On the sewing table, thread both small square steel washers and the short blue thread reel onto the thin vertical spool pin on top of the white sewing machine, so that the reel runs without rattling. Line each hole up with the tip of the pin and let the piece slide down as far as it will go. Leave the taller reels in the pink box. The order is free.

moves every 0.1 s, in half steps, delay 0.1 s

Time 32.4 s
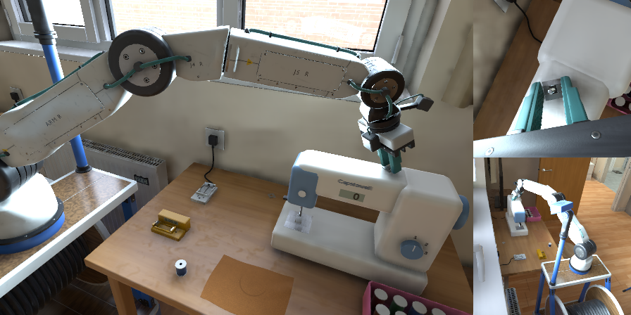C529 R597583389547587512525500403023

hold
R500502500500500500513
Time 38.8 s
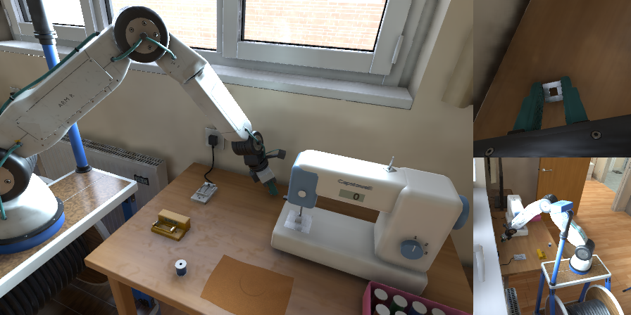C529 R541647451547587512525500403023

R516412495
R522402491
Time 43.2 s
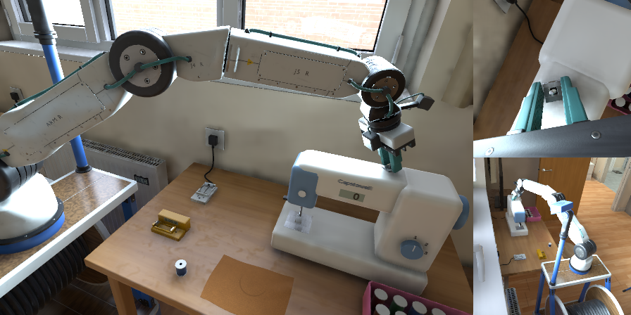C529 R597582389547587512525500403023

R500502500500500500513
hold
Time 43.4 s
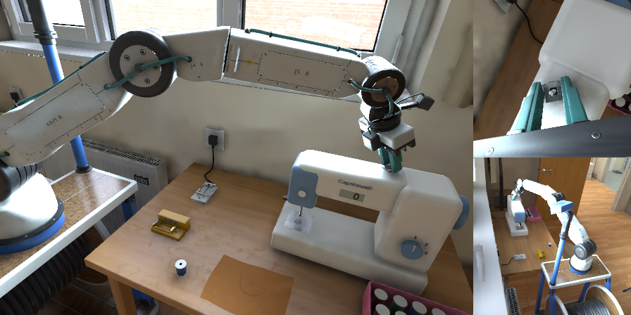C529 R597582389547587512525500403023

hold
hold
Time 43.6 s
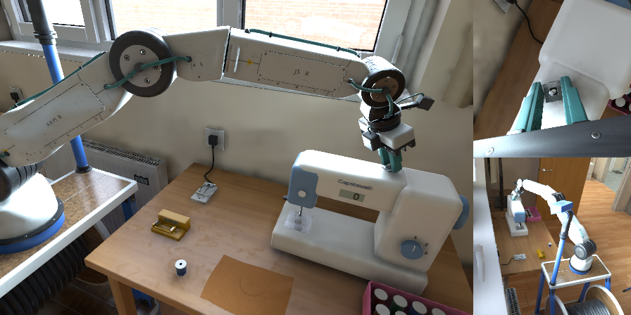C529 R597582389547587512525499403033

hold
hold
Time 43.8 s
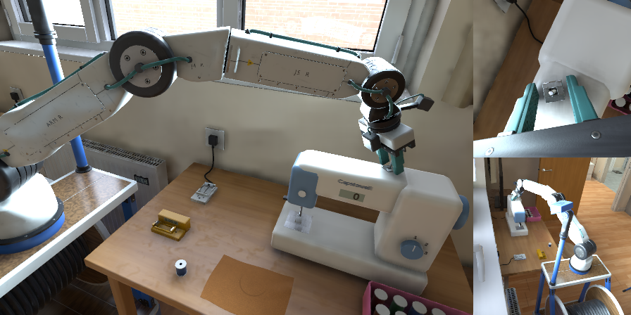C529 R597583389547587512525500403036

R500478500500500500506
R498458498
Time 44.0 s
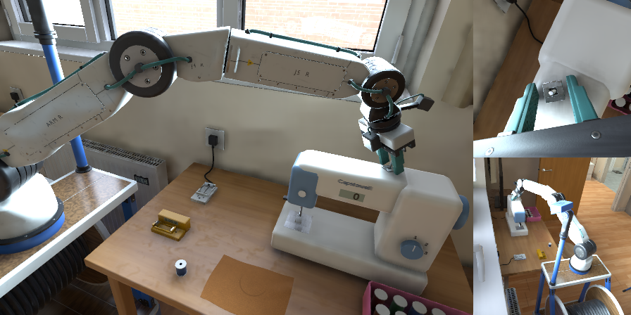C529 R597582389547587512525500403042

R486448493500492500500
R469452484500482500500
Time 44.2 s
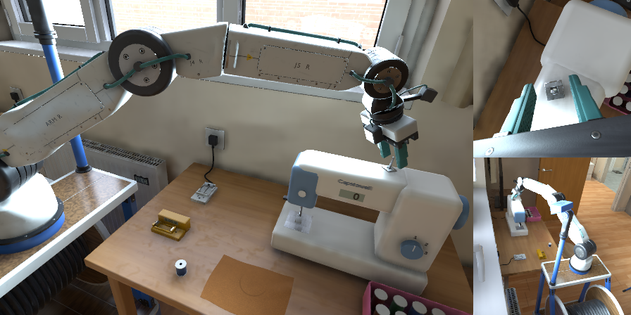C529 R597577389547587512526500404042

R440470469500480500500
R418496458500480500500
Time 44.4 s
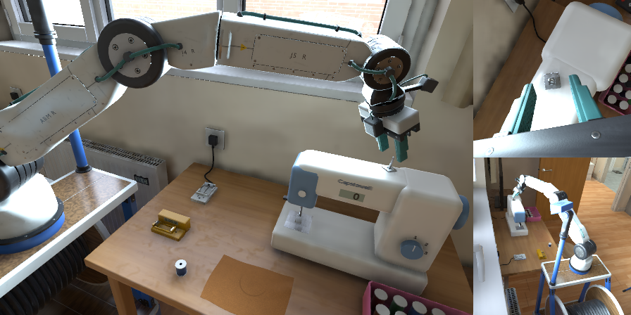C529 R592572387546587516534499406042

R406510457500478500500
R406520461500478502500
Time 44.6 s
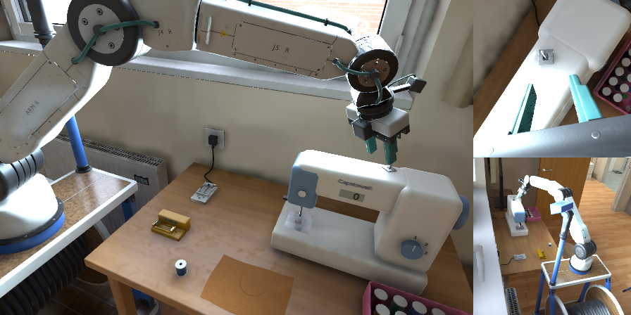C529 R582573382545587519541499409042

R404526465500480502500
R404532469500480502500
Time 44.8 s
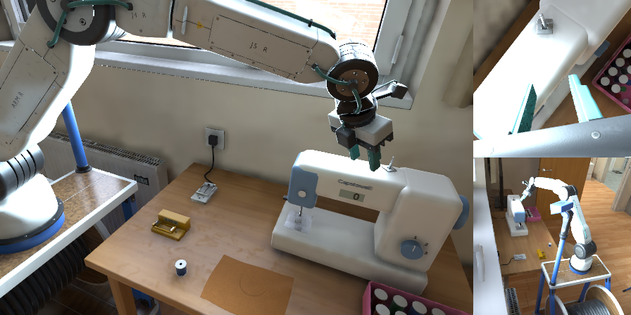C529 R572575378543587523548499412042

R405534475500478500500
R407540477500478500500
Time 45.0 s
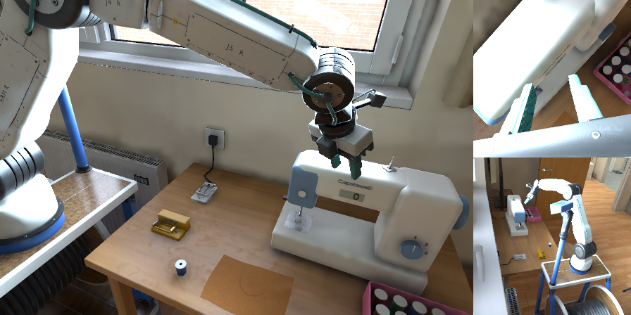C529 R561579374541587527555500416042

R407542481500480502500
R405546485500480502500
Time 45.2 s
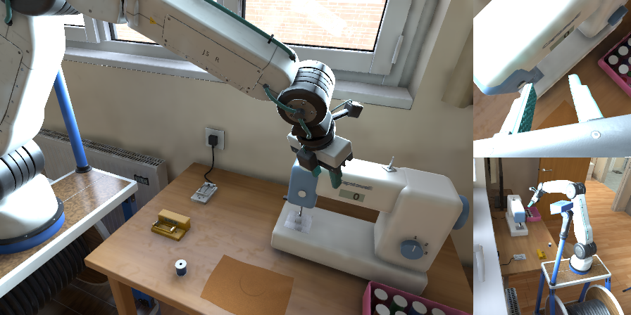C529 R551584372539587530562499421042

R407546487500478502500
R407548489500478502500
